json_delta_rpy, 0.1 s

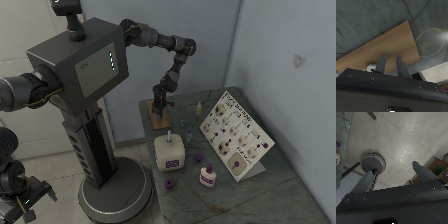R 365 -518 464, 0 0 -100, 0 -100 0, 110. L 197 338 37, 0 0 -100, 9 -100 0, 28. Base. Camera 853 -550 1189, -39 59 -71, 83 56 0

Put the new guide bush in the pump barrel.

{"left": {"position": {"x": -12.4, "y": 7.9, "z": 8.4}, "rotation": {"roll": 0.1, "pitch": 0.0, "yaw": 3.4}, "grip": 0.59}}
